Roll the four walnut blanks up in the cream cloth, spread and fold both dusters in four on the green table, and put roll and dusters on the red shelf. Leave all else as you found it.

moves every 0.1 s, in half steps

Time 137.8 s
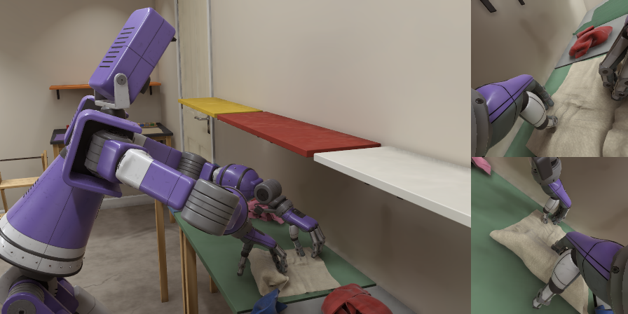C512 R513647547500600500596500529096t515488623i521604625m504606625r487607622e484574468 L550647571517598489416520551022t515472625i521435625m504435625r488434622e459592627

hold
hold
hold
hold
Lt501502500
hold
hold
Lt500502500
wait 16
Lt500501501
hold
hold
hold
hold
hold
hold
hold
hold
Lt500501500
hold
hold
hold
hold
hold
hold
hold
hold
hold
hold
hold
hold
hold
hold
Lt501502499
hold
hold
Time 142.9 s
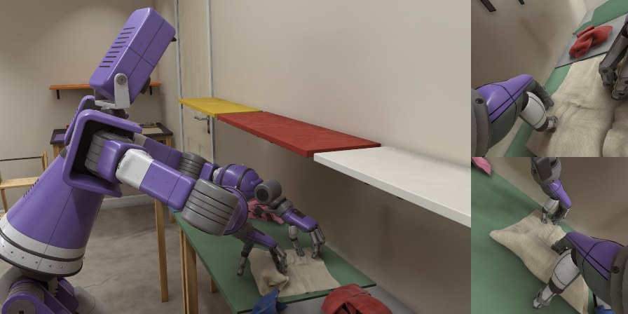C512 R513647547500600500596500529096t515488623i521604625m504606625r487607622e484574468 L550647572517598489416520551022t515472623i521435625m504435625r488434622e459592627

hold
Lt500501501
hold
hold
Lt500501501
hold
hold
hold
hold
Lt501501501
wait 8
Lt500501500
hold
hold
hold
Rt500502501i500499500r500499500
R502500500t500512502i500494501m500494500r500494500
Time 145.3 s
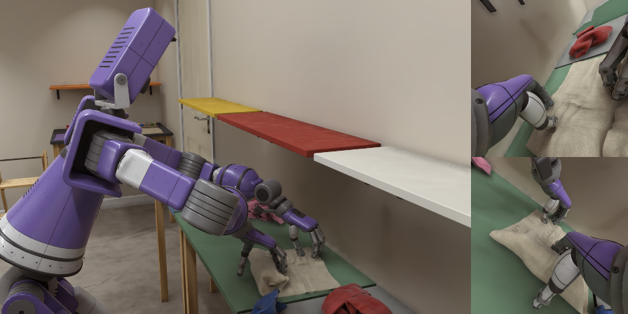C512 R513647547500600500596500529096t515488623i521603625m504606625r487607622e484574468 L550647572517598489416520551022t515472625i521435625m504435625r488434622e459592627

Rt500517502i500489501m500489500r500488500
R504500501m500489500r500488500
R506502499500502500500t500510500m500488500r500489500
R506500499t500510500i500493499m500488500r500488500
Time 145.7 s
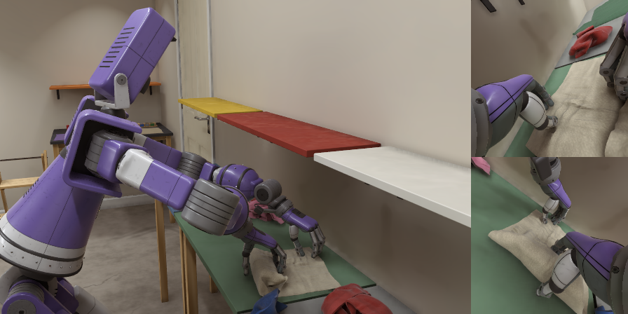C512 R514647547500600500596500528073t515505625i521593626m504593625r487593622e484574468 L550647572517598489416520551022t515472624i521435625m504435625r488434622e459592627

R506500501t500511500i500491500m500488500r500488500 Lt500502500
R506500501t500510500i500491500m500488500r500488500
R506500501t500509500i500490500m500488500r500488500
R506500499500502500500t500497499i500491499m500488499r500489500
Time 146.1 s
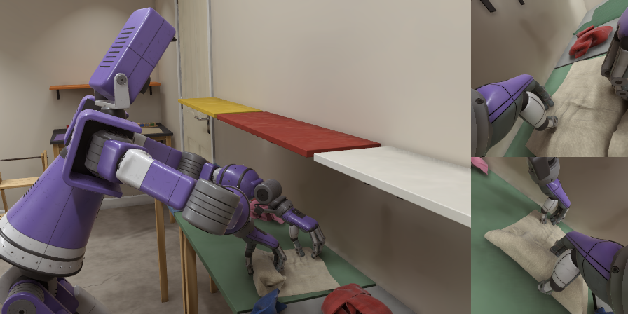C512 R515647547500600500596500528057t515512625i521586626m504583626r487579622e485574468 L550647571517598489416520551022t515472624i521435625m504435625r488434622e459592627

R506502499t500497499i500490499m500500499r500495500
Rt500498499i500489499r500495500
R504500501t500503500i500499500m500498500r500499500
R502500500t500510501i500498500m500494500
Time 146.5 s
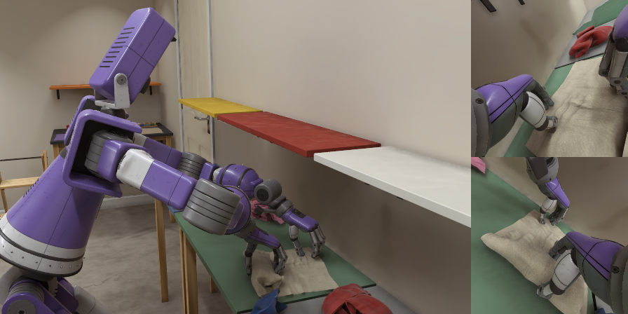C512 R516647547500600500596500527059t515504624i521578625m504580625r487572622e485574468 L550647571517598489416520551022t515472624i521435625m504435625r488434622e459592627

Rt500515500i500496499m500492499
Rt500516499i500493499m500495499
hold
hold
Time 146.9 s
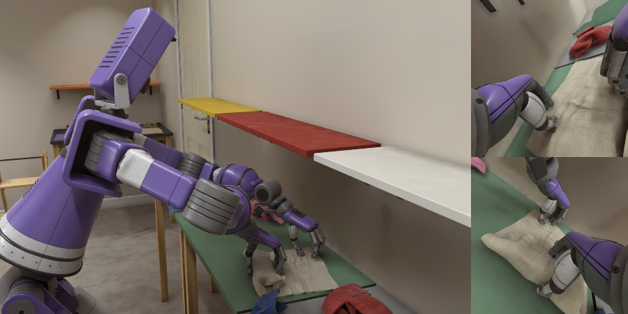C512 R516646547500600500596500527056t516506624i521579625m504576625r487574622e485574468 L550647571517598489416520551022t515472624i521435625m504435625r488434622e459592627

Rt500516499m500494499r500498499
hold
Ri500492499
Lt500501501
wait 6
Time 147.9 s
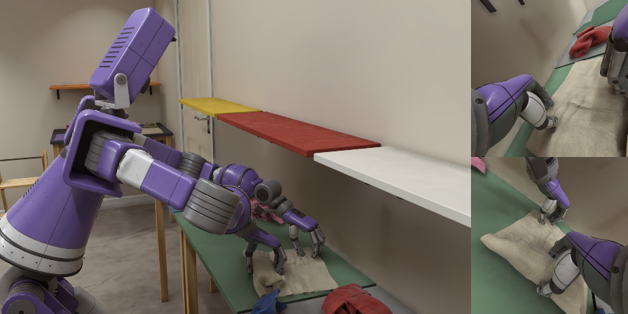C512 R516646547500600500596500527055t516507624i521578625m504576625r487574622e485574468 L550647571517598489416520551022t515472625i521435625m504435625r488434622e459592627

Rt499516499m500494499r501497500
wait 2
Rt499514500i500495500m500496499r500499500 L500504502
Rt499506501i500503501m500505500r500508500 Lt500502500
R500500500t499497500i500512500m500514500r500517500 L500500500
Rt499492500i500514500m500516500r500518500 L500498500
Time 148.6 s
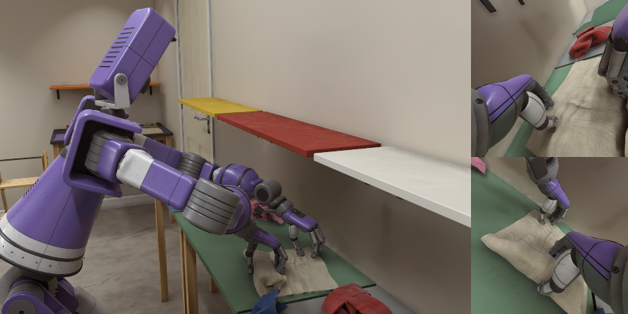C512 R516646547500600500596500527058t516509625i521583626m504582626r488581622e485574468 L550647571517598489416520551022t515472625i521435625m504435625r488434622e459592627

R498500498t499490499i500512499r500513499 L502496502
Rt500495500i500505500 L502494502t501500500
R498498500 L500492500t500499500
L500492500
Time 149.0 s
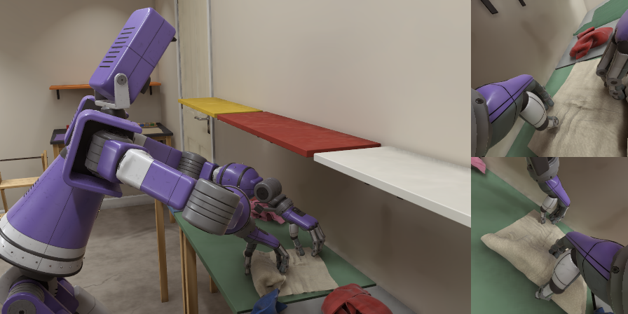C512 R516646547500600500596500527078t515500625i521594626m503593626r487594621e485574468 L550645572517598489416520551023t515473625i521435625m504435625r488434622e459592627

hold
R498500500 L500498500
hold
hold
hold
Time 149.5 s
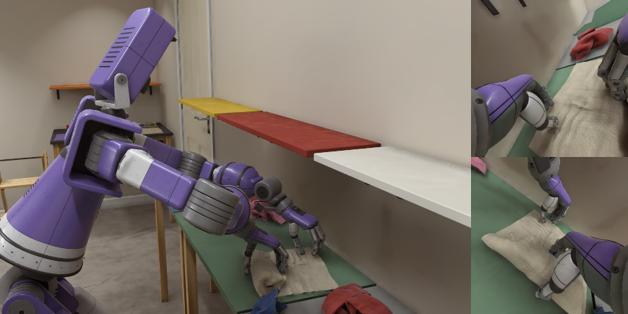C512 R515646547500600500596500527078t515500625i521594626m503593626r487594621e485574468 L550645572517598489416520551023t515472625i521435625m504435625r488434622e459592628

R500492500t500504500i500496500m501495500r500494500 L500498500500498500500t500506500i500494500m500494500r500494500
R500484500t500510500i500490500m501489500r500488500 L500498502500496500500t500509500i500491500m500491500r500491500
R502474500t500511500i500489500m500488500r500487500 L499496506502494502500
R502470500t500510500i500489500m500488500r500488500 L499496508501492504500
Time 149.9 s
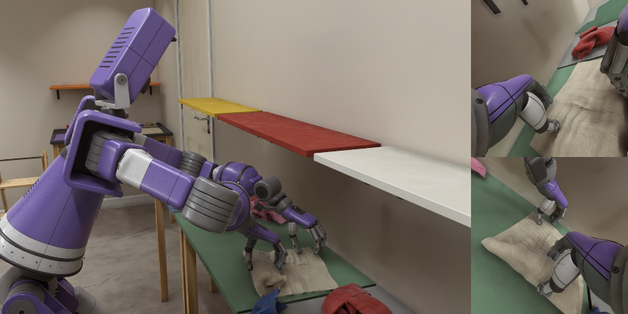C512 R515643547500600500596500527061t515508625i521585626m504583626r488583621e484572467 L550644572517598490415520549038t515480625i521427625m504427625r487426622e459592628

R502466500t500510500i500490500m500495500r500495500 L500496508503490505500
R504468499t500508500i500495500m500494500r500495500e501478494 L500498508503490505500
R509472496t500502500i500496500 L499496506501490504500
R516476493500498500500m500499500r500497500 L499496506501490504500
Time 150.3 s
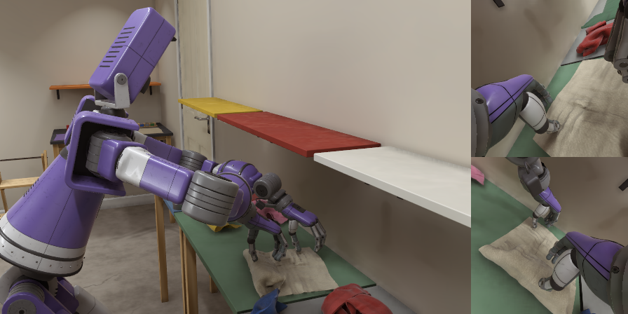C512 R517636546500600500596500527043t515518625i521576626m504575626r488576621e484569466 L550643574515599493411516543040t515481625i521426625m504426625r487425622e459591628

R523480488500496500500t500503499i500495499m500498499r500493500 L499498508503490505500
R531484486500496500500t500502500i500499500m500499500r500499500 L500496508503490505500
R538492481500496500500t500503500i500498500m500498500r500501500 L500498508501490504500
R543496480500494500500t500501500i500502500m500501500 L500498508501490504500
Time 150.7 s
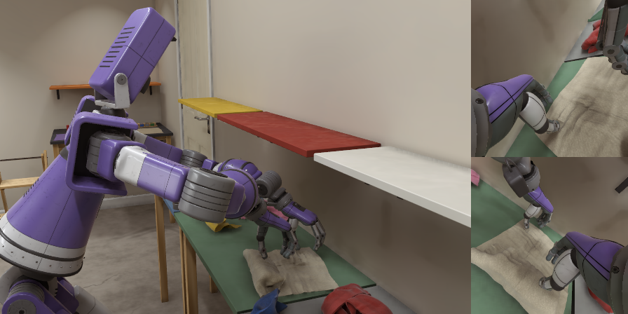C512 R524633543500600500595500530039t515519625i521573626m504574625r488574621e483566464 L550643576511599495407512535040t515481625i521426625m504426625r487425622e460591628

R547498476500494500500i500501500m500501500 L499500508501490504500e506492501
R552500475500494500500 L500498508501490504500
R552500473500494500500 L500500510501490504500
R552500475500494498500 L500500508501490504500
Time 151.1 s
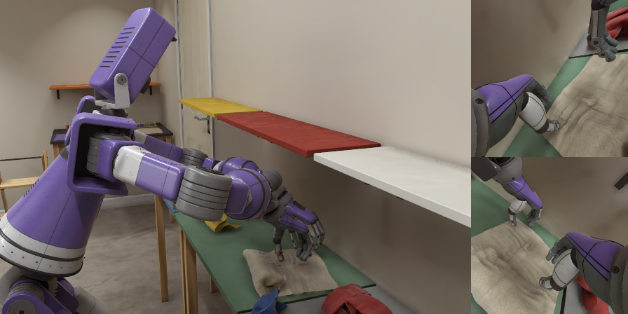C512 R533633538499600500594501534040t515520624i521574625m504575625r488575621e482565462 L550643578509600497405509529040t515481625i521426625m504426625r487425622e460589628

R552504475500494498500 L500502508501490504500
R549506477500492500500 L500502508501490504500
R551510477500492500500 L500504508501488504500
R551514479500494498500e510494510 L500504508501490504500
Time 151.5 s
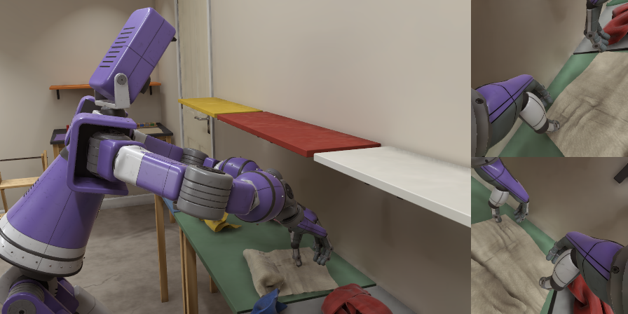C512 R545635533500600500592500540040t515520624i521574625m504575625r488575621e482564463 L550643580505600498402506521040t515481625i521426625m504426625r487425622e461589627

R546520480500494500500e513498515 L500504508501490504500
R546520482500494500500 L500504510501490504500
R539524485500494500500 L500502508502490502500
R531526488500494498500 L500504508502490502500
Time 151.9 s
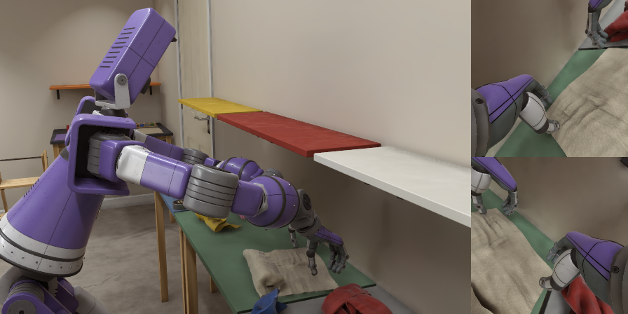C512 R554639530499600500590500544040t515520624i521574625m504575625r488575621e485565466 L550644582503600499401503514040t515481625i521426625m504426625r487425622e461589626

R518526491 L499504508501490504500
R507524497 L499504508501490504500
R502520500500500500500 L500502508500492502500
R502514500 L501502504500494502500
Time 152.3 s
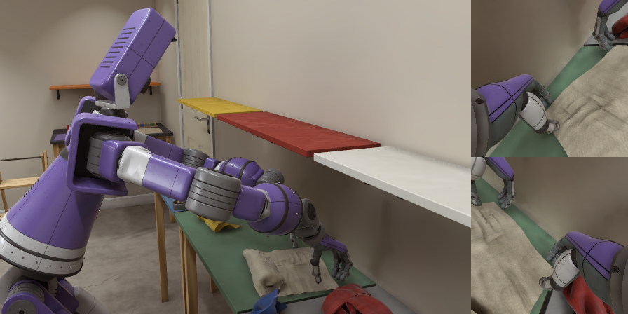C512 R556644528500600500589500545040t515520624i521574625m504575625r488575621e486567468 L550645584501600500400501507040t515481625i521426625m504426625r487425622e461589626

R500508500
L500498500
hold
hold
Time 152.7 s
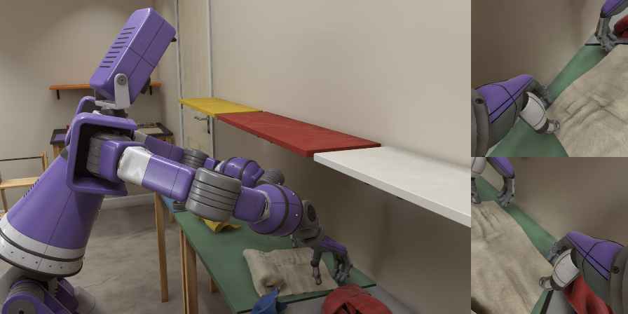C512 R556645528500600500589500545040t515520624i521574625m504575625r488575621e486567468 L549644584500600500400500506040t515481625i521426625m504426625r487425622e461589625

R498502500 L498504500
R498506500500502502500 L498506500500498500500
R496508501 L496508497500498502500
R494510501500504502500 L496510497500498502500
